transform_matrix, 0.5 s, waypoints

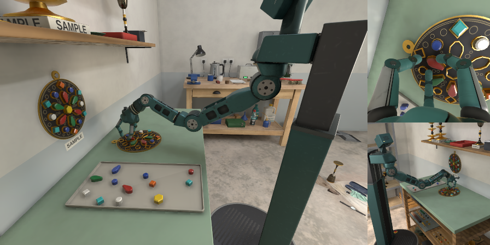R 651 337 38, 21 19 -96, -66 -70 -28, 36, tips 0 -26 153, 23 13 152, -23 13 152. Base. Camera -153 714 478, 63 -66 -40, -72 -69 0
matrix: 0.725 -0.657 0.207 0.651 -0.689 -0.698 0.194 0.337 0.018 -0.283 -0.959 0.038; gripper: 0.036; thumb: 0.000 -0.026 0.153; index: 0.023 0.013 0.152; middle: -0.023 0.013 0.152
base: 0.000 0.000 0.000

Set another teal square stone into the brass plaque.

matrix: 0.981 -0.024 0.194 0.629 -0.024 -1.000 -0.002 0.340 0.194 -0.002 -0.981 0.066; gripper: 0.032; thumb: 0.000 -0.025 0.152; index: 0.022 0.013 0.152; middle: -0.021 0.012 0.152
